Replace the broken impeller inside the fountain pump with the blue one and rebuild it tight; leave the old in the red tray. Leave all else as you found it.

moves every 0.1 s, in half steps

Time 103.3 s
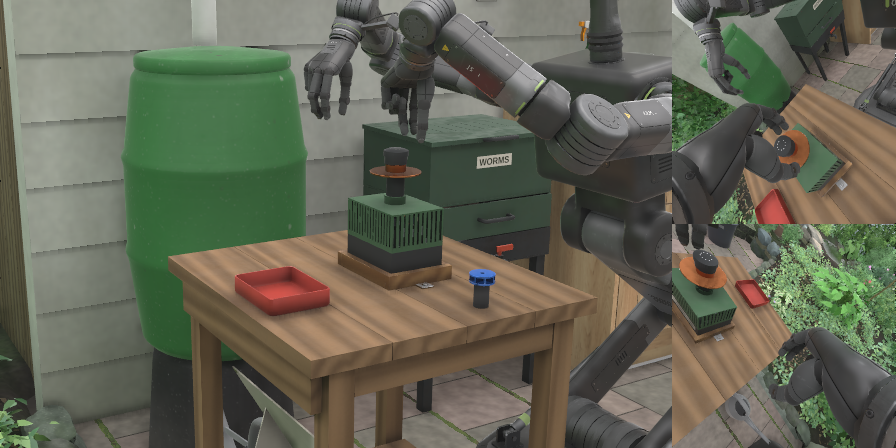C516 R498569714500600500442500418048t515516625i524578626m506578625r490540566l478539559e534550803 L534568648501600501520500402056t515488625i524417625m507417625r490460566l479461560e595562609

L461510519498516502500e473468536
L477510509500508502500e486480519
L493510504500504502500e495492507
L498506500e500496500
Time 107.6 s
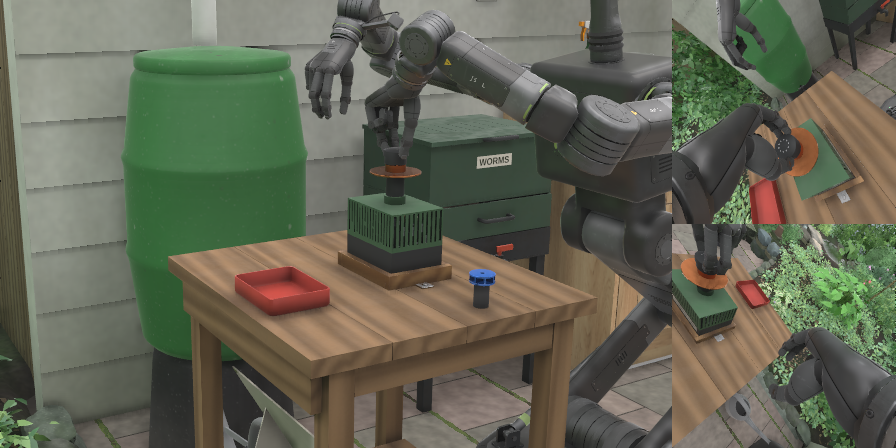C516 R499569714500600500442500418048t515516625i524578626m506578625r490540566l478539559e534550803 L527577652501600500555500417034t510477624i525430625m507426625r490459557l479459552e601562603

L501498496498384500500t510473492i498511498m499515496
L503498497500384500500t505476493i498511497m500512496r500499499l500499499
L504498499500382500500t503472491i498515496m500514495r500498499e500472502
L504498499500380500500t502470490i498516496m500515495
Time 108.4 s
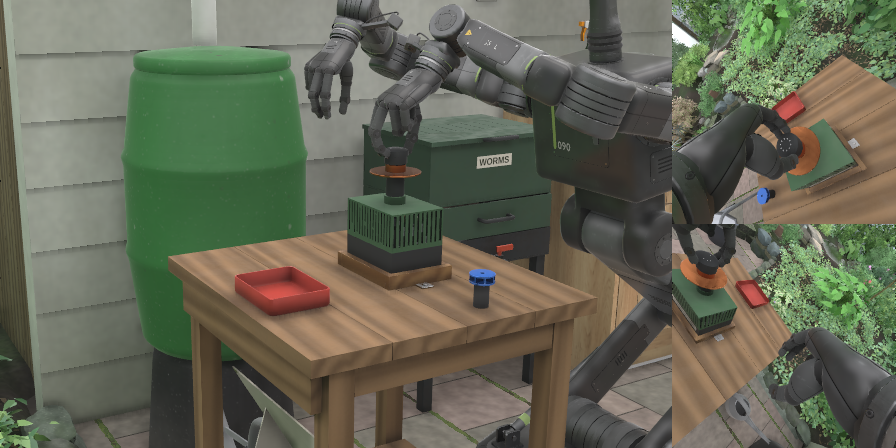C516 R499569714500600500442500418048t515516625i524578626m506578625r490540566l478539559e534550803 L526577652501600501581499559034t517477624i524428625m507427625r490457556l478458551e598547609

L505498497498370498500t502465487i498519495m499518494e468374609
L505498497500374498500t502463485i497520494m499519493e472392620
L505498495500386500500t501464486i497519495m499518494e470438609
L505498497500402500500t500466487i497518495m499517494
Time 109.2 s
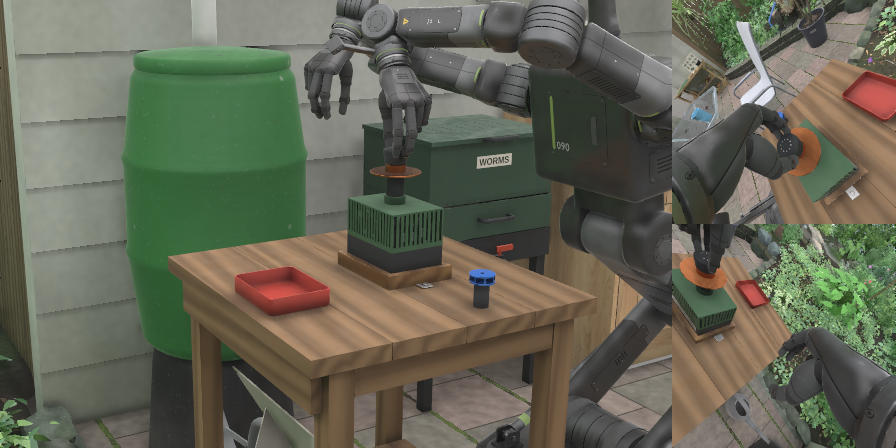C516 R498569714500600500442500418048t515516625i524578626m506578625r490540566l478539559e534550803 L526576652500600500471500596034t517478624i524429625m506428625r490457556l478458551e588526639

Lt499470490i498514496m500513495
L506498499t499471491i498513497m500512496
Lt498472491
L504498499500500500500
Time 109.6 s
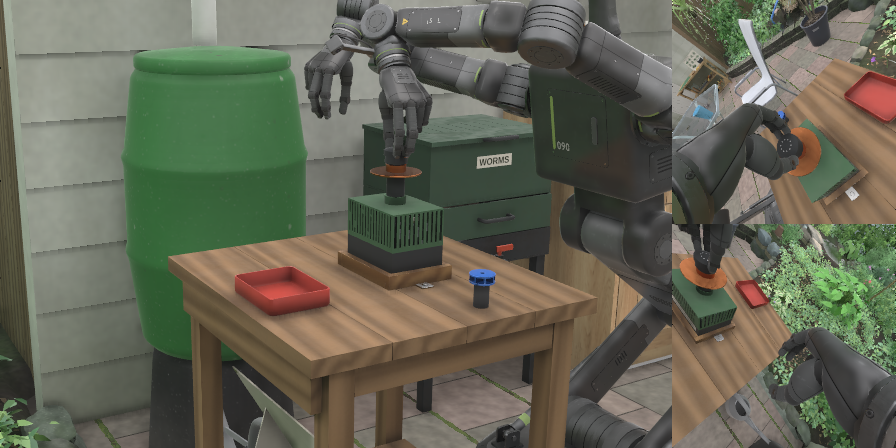C516 R499569714500600500442500418048t515516625i524578626m506578625r490540566l478539559e534550803 L526576652500600500469500595035t517478624i524429625m507428625r490457556l478458551e588526639

hold
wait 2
L506498499t499483496i499508498m500507498
L508498498502506498500t500497500i500501500m500501500
L508498498502520498500t500501500i500499500m500499500e503506483
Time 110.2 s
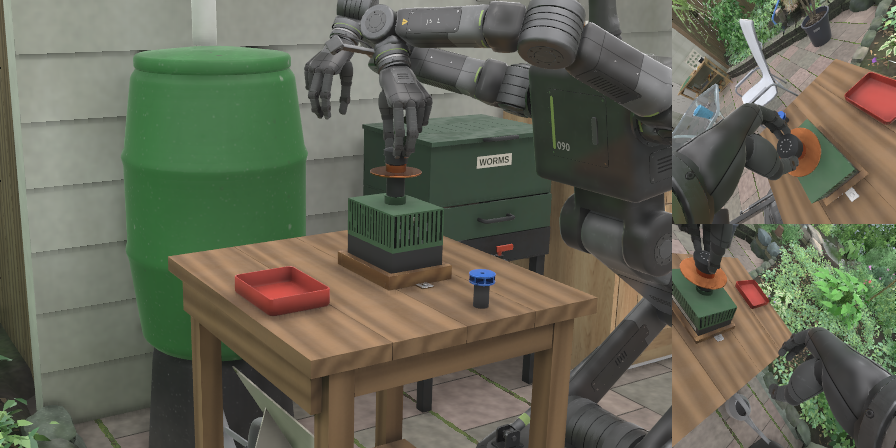C516 R499569714500600500442500418048t515516625i524578626m506578625r490540566l478539559e534550803 L526576652500600499469501595036t517480625i524429625m507428625r490457556l478458551e588526640

L506500499502536500500t499500500i500498500m500498500e507508468
L504500499502558500500t499500500i500498500m500497500
L502500500502578500500t499501500i500497500m500497500e536478449
L502498500502600500500t498506499i500493500m500493500r500502502l500501502
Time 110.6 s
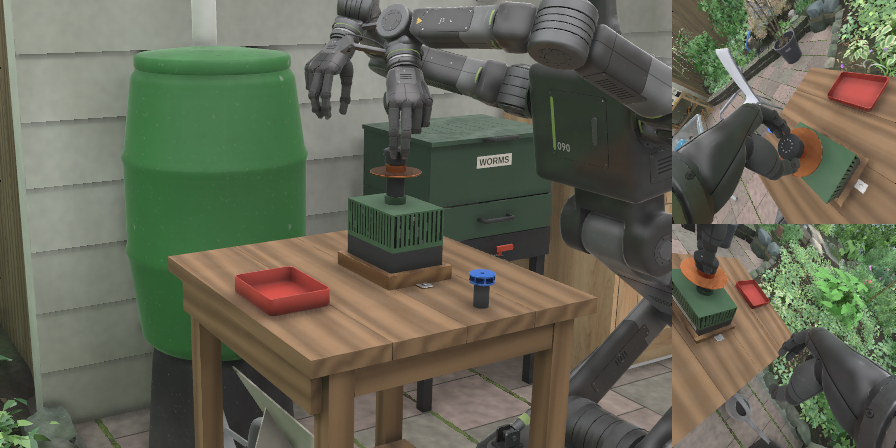C516 R499569714500600500442500418048t515516625i524578626m506578625r490540566l478539559e534550803 L526577652500600500503500600042t517482625i524426625m507425625r490457556l478458551e592525632

L504498501502614500500t498507499m500495500r500501504l500501503
L504500501502618500500t498505500r500503505l501502506
L502498500502620502500t499501500r500501506l500501504
L502498500502620502500t500499500
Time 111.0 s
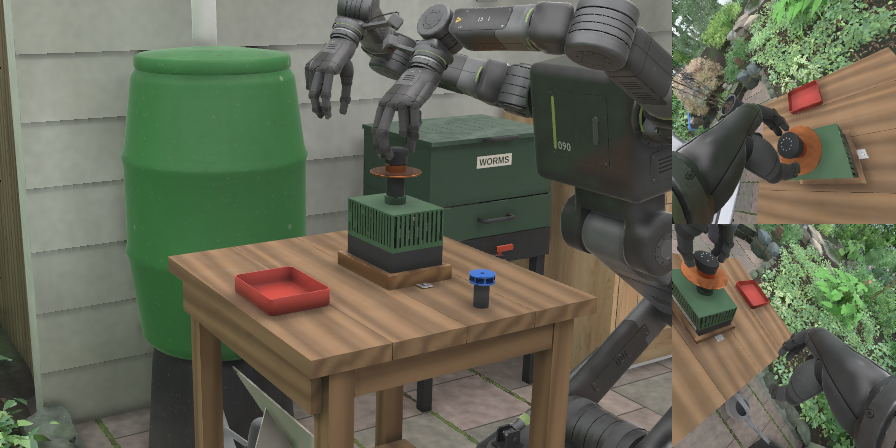C516 R499569714500600500442500418048t515516625i524578626m506578625r490540566l478539559e534550803 L527577652501600500573499568054t515489624i524420625m507420625r490460562l478460556e603526614

L502496500502620502500t500498500r500499503l500500502e554548417
L502498500500616502500r500500502
L502496500502612502500r500500502
L502498500502610500500l500500501
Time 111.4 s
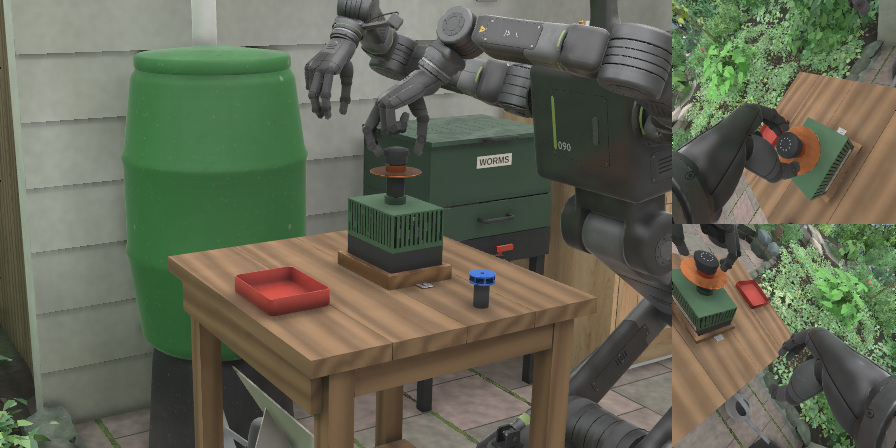C516 R499569714500600500442500418048t515516625i524578626m506578625r490540566l478539559e534550803 L527577652501600499600499495052t515487624i524420625m507420625r490460565l478460558e612536600

L502498500502606500500
L502498500502608502500e471582496
L502498500502612502500
L502500500502610502500l501501501
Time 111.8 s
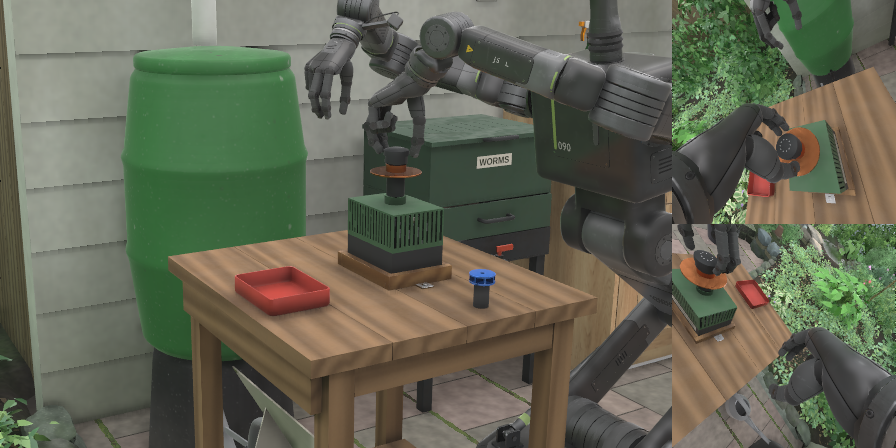C516 R499569714500600500442500418048t515516625i524578626m506578625r490540566l478539559e534550803 L527577652501600500571500430052t515487624i524420625m507420625r490460566l478460559e607551599

L502498500500602502500
L504498499500586502500
L504498499500564500500
L504498499498542500500
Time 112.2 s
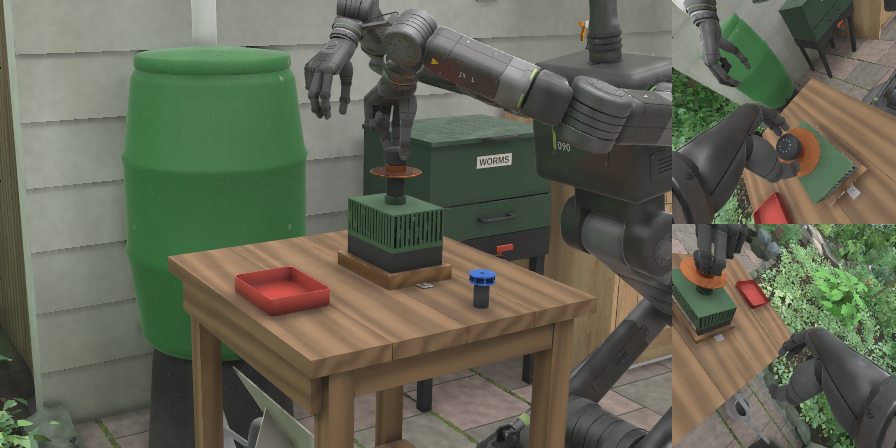C516 R499569714500600500442500418048t515516625i524578626m506578625r490540566l478539559e534550803 L527577652501600501519501402052t515487624i524420625m507420625r490460566l479461559e597555607

L502498500498520500500
hold
hold
hold
Lt500495500i500505500m500505500
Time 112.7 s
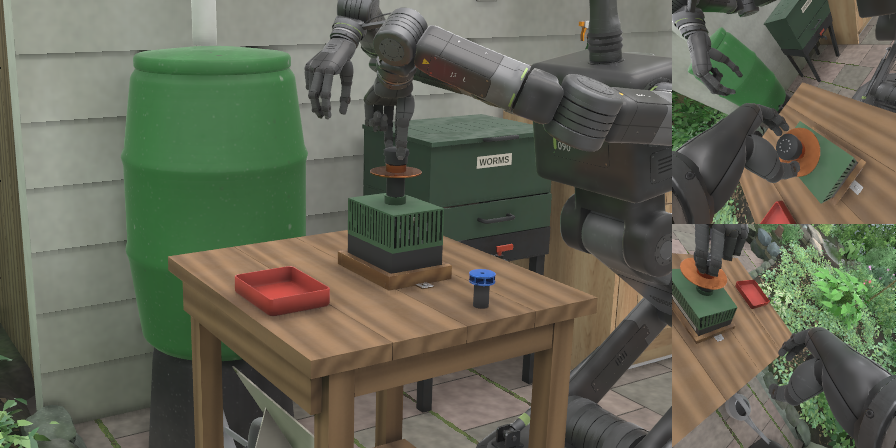C516 R499569714500600500442500418048t515516625i524578626m506578625r490540566l478539559e534550803 L527577652501600500510500401052t515487624i524420625m507420625r490460566l479461559e595554610

L502498498t500489500i500511500m500511500
L502498498500498502500t500497500i500501500m500501500
L502498498500496502500t500491499i499503500m500503499r500500498l500500499
L503498497500484500500t501485497i499506499m499507498r500500497l500500497
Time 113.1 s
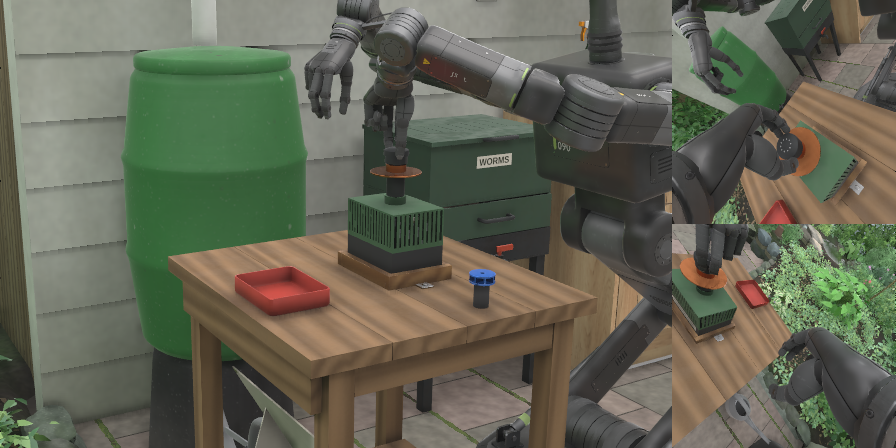C516 R499569714500600500442500418048t515516625i524578626m506578625r490540566l478539559e534550803 L526577652500600500511500401041t515481624i524425625m507425626r490460566l479461559e595555609

L504498499500468500500t501481495i499509498m499509497r500500497l501500497
L504498499500444500500t501483496r500500497
L504496499500424500500t501481496i499510498m500511497r500500497l501499498e551490452
L502496500500406500500r500500497l500500498
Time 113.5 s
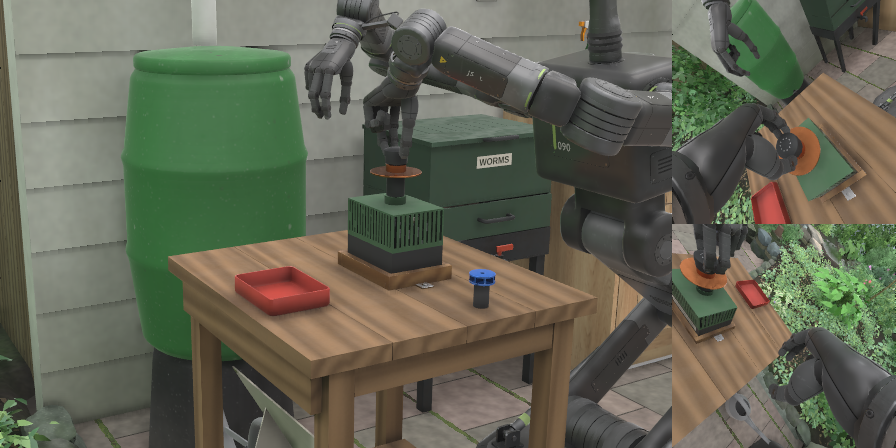C516 R499569714500600500442500418048t515516625i524578626m506578625r490540566l478539559e534550803 L526577652501600500545500410036t515478624i524427625m506426625r490460561l479461556e602554603

L502496500500398500500r500500497l500500498
L502498500500392502500r500499497l500500498
L502498500500390502500e531444491
L502498500500390500500t502481495r500499498l500499498
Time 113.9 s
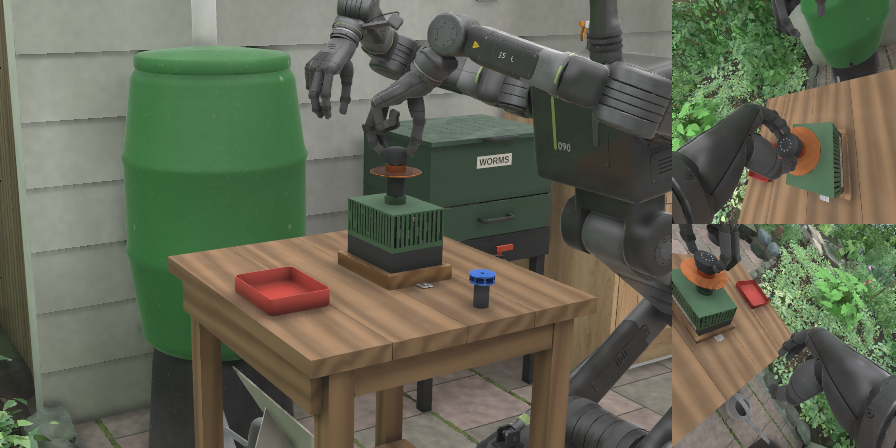C516 R499569714500600500442500418048t515516625i524578626m506578625r490540566l478539559e534550803 L526576652500600500588500453036t515478624i524427625m506427625r490459558l479460553e610546597

L502498498500390500500
L502498498500388500500
L502498498500384500500r499499499l500499499e463444557
L502498498500380500500
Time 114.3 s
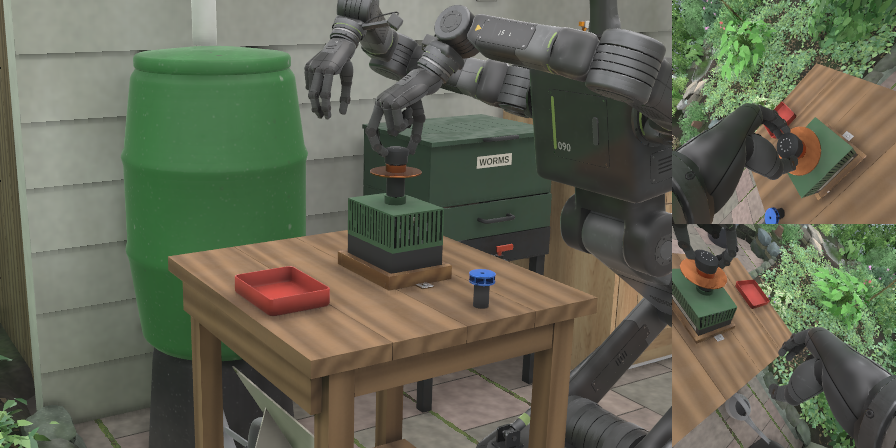C516 R499569714500600500442500418048t515516625i524578626m506578625r490540566l478539559e534550803 L526576652501600500594499535036t516478624i524427625m506427625r490458557l478459552e607535605

L502498498500376500500
L502498498500378502500e440474591
L503498497500380500500e449460605
L503498497498386500500e455468604
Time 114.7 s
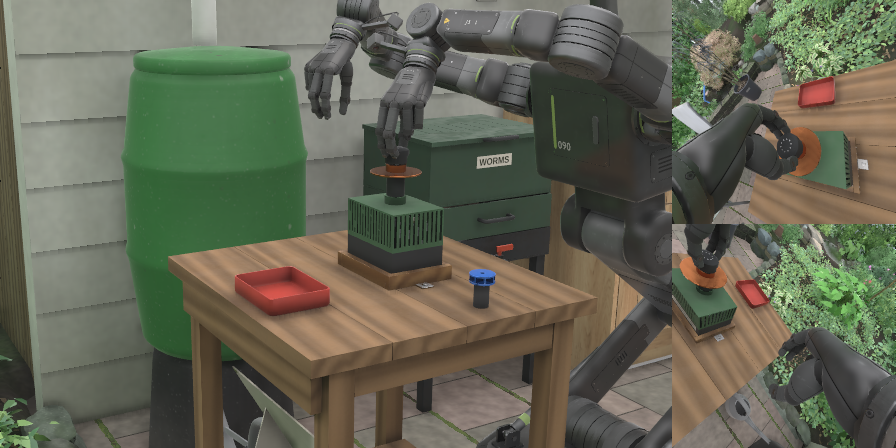C516 R499569714500600500442500418048t515516625i524578626m506578625r490540566l478539559e534550803 L526576652500600501547499588036t516479624i524428625m506428625r490458556l478459551e596528622

L503496497498396500500t500480495i499508499m500508498r500499499
L503496497500414500500e462510570
L503498497502436500500e475506554
L503498497500458500500e487496544
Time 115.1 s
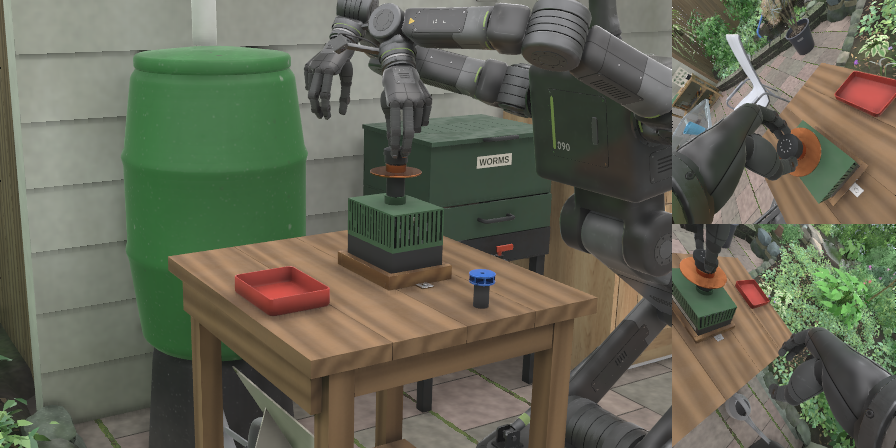C516 R499569714500600500442500418048t515516625i524578626m506578625r490540566l478539559e534550803 L526576652500600500478500598036t514479624i524428625m507428625r490457556l478459551e589527637

hold
L505498497502494500500
Lt503479495
hold
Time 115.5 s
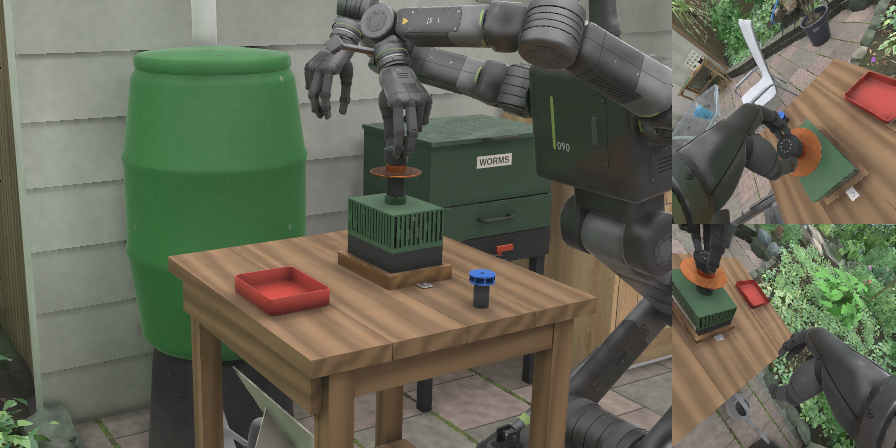C516 R499569714500600500442500418048t515516625i524578626m506578625r490540566l478539559e534550803 L526576652500600500469500595036t515479624i524429625m507428625r490457556l478459551e588526639

L504498499500500500500
hold
hold
hold
L503498497502502500500t502481496i499507499m499507498
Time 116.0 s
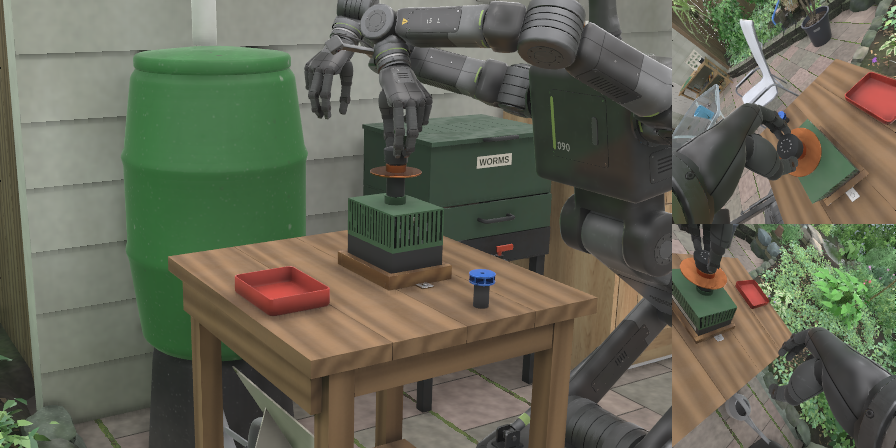C516 R499569714500600500442500418048t515516625i524578626m506578625r490540566l478539559e534550803 L526576652500600499468501595036t515479624i524428625m507428625r490457556l478459551e588526640

L503498497502506500500t501491498i500503499m500503499
L503498497502518500500t500501500i500499500m501500500e503504485
L503498497502536500500m500499500e507508468
L504498499502558500500t499501500i500498500m500498500
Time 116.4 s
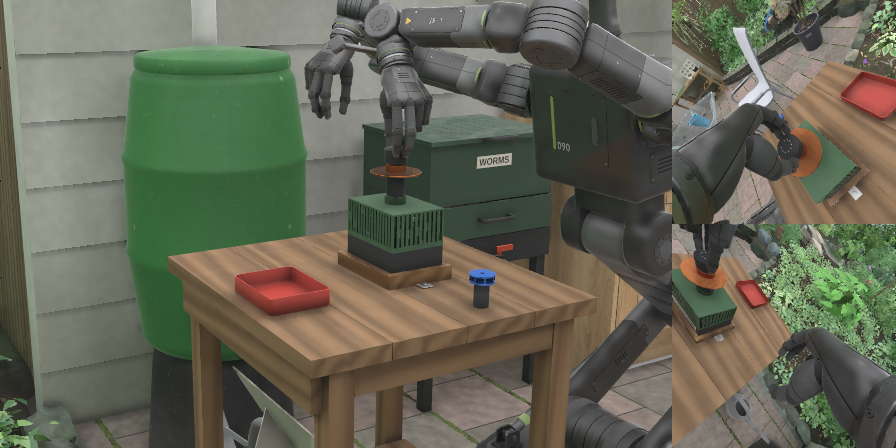C516 R499569714500600500442500418048t515516625i524578626m506578625r490540566l478539559e534550803 L526576651500600499479501598039t516482624i524428625m507428625r490457556l478459551e589527637

L504500499502578500500t499501500i500497500m500497500e536476449
L504498499502596502500t499503500i500496500m500496500
L504498499502610500500t499505500i500494500m500494500r500502504l500500503
L504498501502618500500i500495500r500501503l500501503
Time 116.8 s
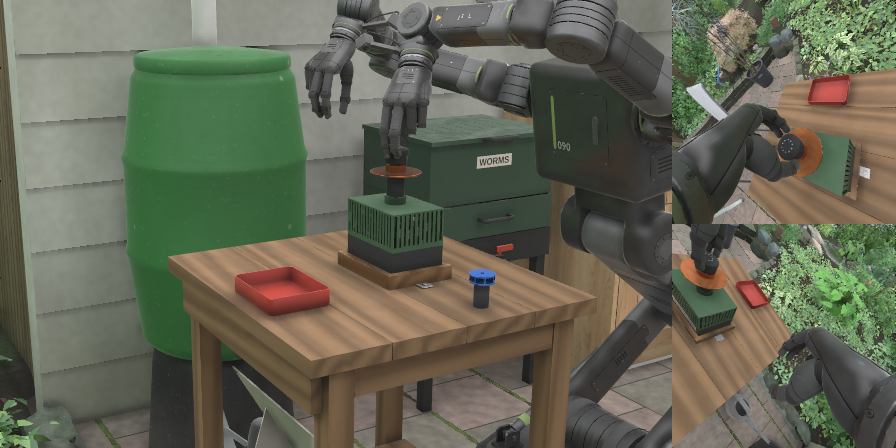C516 R499569714500600500442500418048t515516625i524578626m506578625r490540566l478539559e534550803 L526576651500600500530500595045t515484624i524424625m507424625r490457556l478459551e598523624

L502498500500622500500t500502500r500502506l501502506
L502498500500620502500r500501504l500501503
L502498500502620502500l500500503e554548417
L504498499502616502500t500499500r500500502l500500502
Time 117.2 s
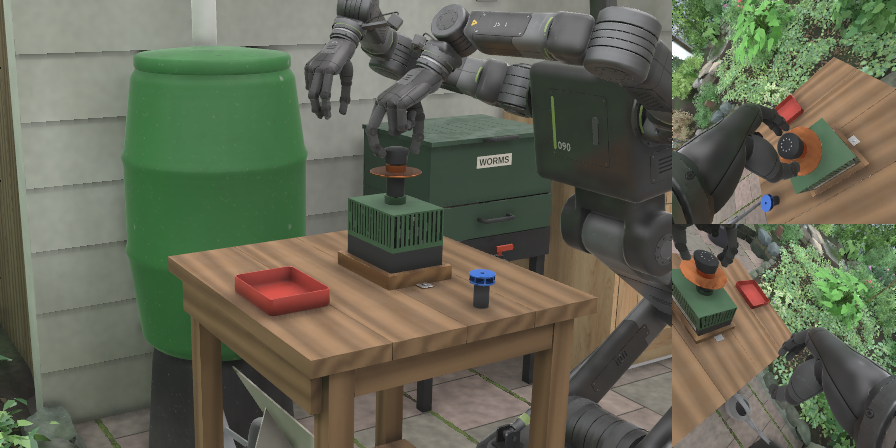C516 R499569714500600500442500418048t515516625i524578626m506578625r490540566l478539559e534550803 L526576652501600500595499532052t515487624i524420625m507420625r490460562l478460557e609530606

L502498500502610502500r500500502
L502498500502608500500r500500502
L502498500502606500500r500500502l501500501
L502496500500606502500r500500502e471582496
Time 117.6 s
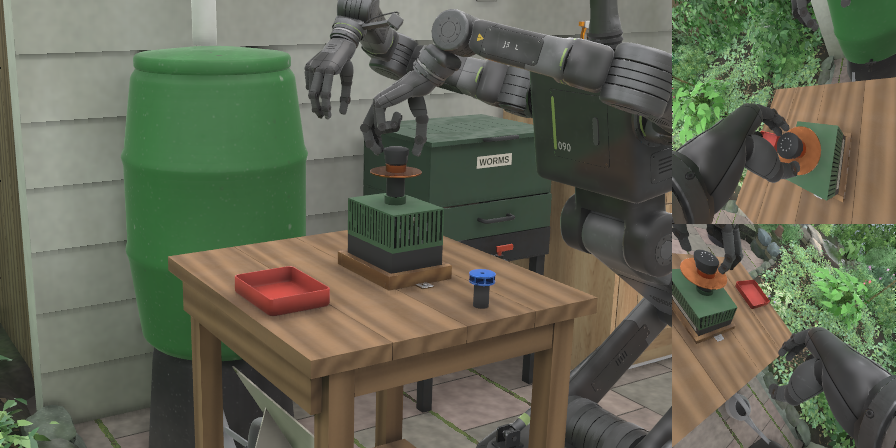C516 R499569714500600500442500418048t515516625i524578626m506578625r490540566l478539559e534550803 L526576652501600500592499460052t515487624i524420625m507420625r490460565l478460559e611543598

L502498500500610502500
L502500500500608500500
L502498500500602500500l500501501
L502498502500586502500
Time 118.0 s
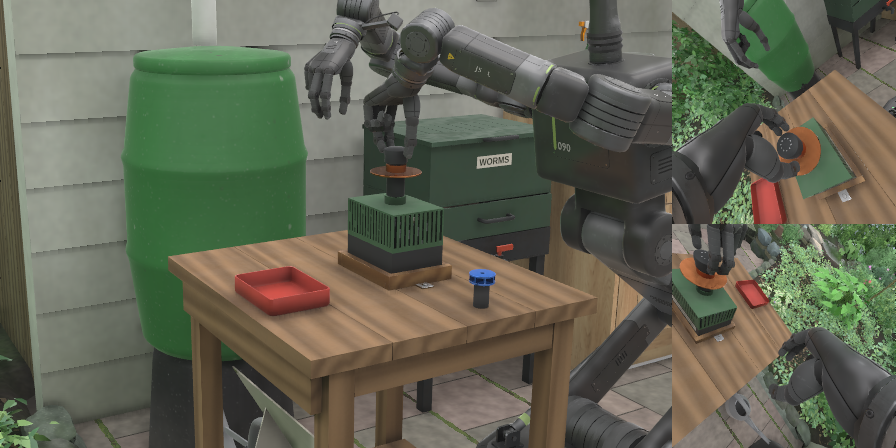C516 R499569714500600500442500418048t515516625i524578626m506578625r490540566l478539559e534550803 L526576652501600500543500410052t515487624i524420625m507420625r490460566l479461559e601554603

L504498499500566502500
L504498499500544500500
L504498499500522500500
hold
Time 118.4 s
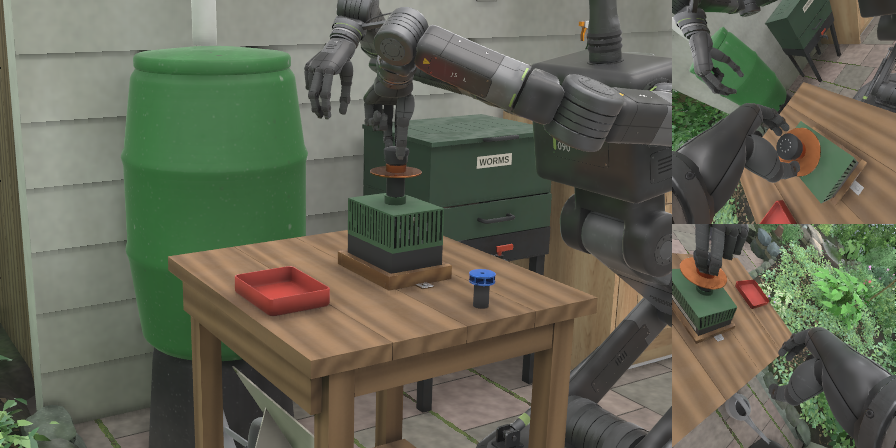C516 R499569714500600500442500418048t515516625i524578626m506578625r490540566l478539559e534550803 L526576652500600501510501401052t515487624i524420625m507420625r490460566l479461560e595555610

L503498497
hold
hold
hold
Lt500495500i500505500m500505500
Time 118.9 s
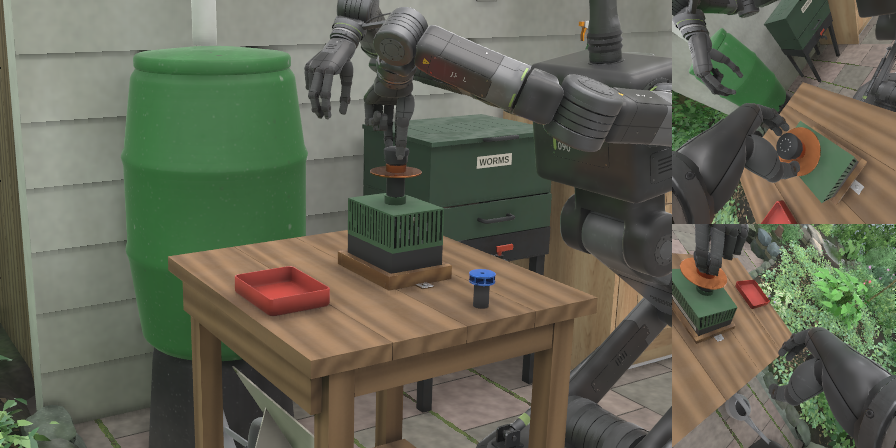C516 R499569714500600500442500418048t515516625i524578626m506578625r490540566l478539559e534550803 L526576652500600500510500401051t515486624i524420625m507420625r490460566l479461560e595555610

L503498497500498500500t500489500i500511500m500511500
Lt500496500i500502500m500502500l500500499
L503498497500496500500t500491499i499503500m499504499r500500498l500499498
L503498497500484500500t501486496i499507498m499507497r500500497l501500497
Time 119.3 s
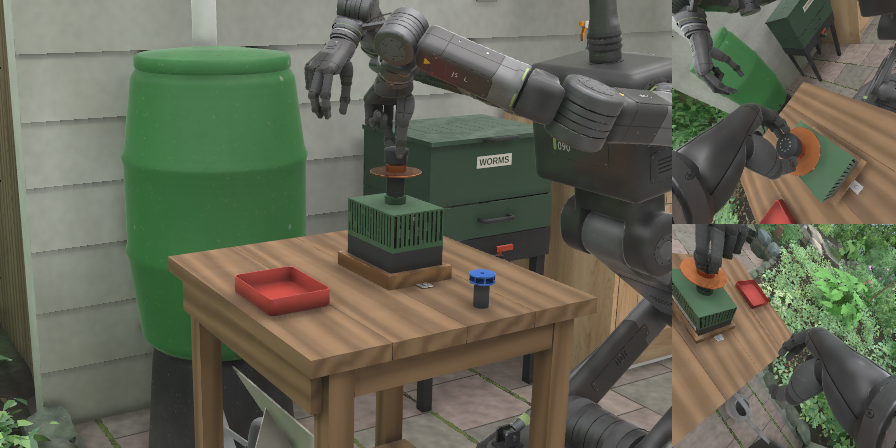C516 R499569714500600500442500418048t515516625i524578626m506578625r490540566l478539559e534550803 L526576651500600500512500401038t515478624i524426626m506425625r490460565l478461558e595555609

L504498499500466500500t501482495i499509498m499509497r500500497l501499497
L504498499500444500500t501484496r500500497e537494461
L504496499498424500500t502482496i499510498m500511497r500500497l501499498
L503496497498408500500m500511498r500500497l500500498
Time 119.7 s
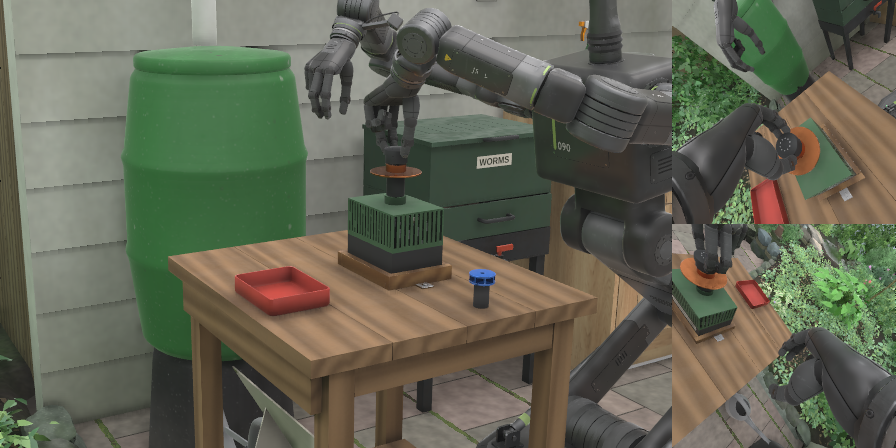C516 R499569714500600500442500418048t515516625i524578626m506578625r490540566l478539559e534550803 L527576652501600499551499414036t515477624i524427625m506426625r490460561l479460555e602554603

L502496498500396502500i499511498r500500497l500500498
L502498498500390502500
L503498497500390500500r500499497l500499498e527442494
L503498497500390500500
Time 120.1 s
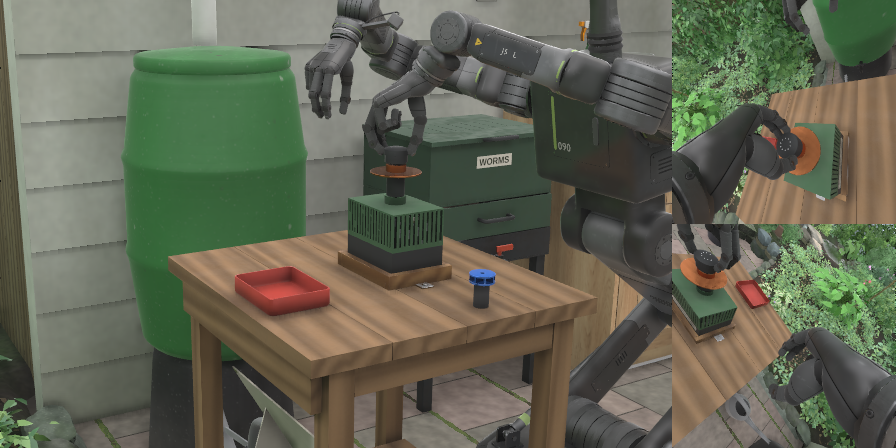C516 R499569714500600500442500418048t515516625i524578626m506578625r490540566l478539559e534550803 L527576652501600500595499470035t516477624i524427625m506426625r490459558l478459553e610547597

L502498498500390500500
L502498498498388500500t500482496r500499499l500499498
L503498495498384500500e460444560
L503498495500380500500
